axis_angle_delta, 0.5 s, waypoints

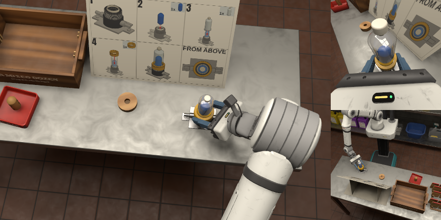R 593 -49 52, 47 64 -61, 81 -59 0, 58. Camera 139 58 1192, 37 0 -93, 2 -100 0

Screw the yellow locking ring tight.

position: 0.2 -0.1 0.0; rotation: -0.01 0.02 -1.00 43.4; gripper: 5.3
